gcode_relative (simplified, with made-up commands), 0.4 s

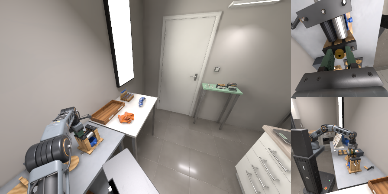R -59 -598 188, 0 1 -100, -37 93 1, 33. Base. Head -130 29. Camera -118 97 772, -56 -67 -49, -77 64 0

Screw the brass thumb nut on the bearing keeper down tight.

G91 G1 X-0.1 Y-0.1 Z-0.4 A0.0 B0.0 C0.3 S19.4
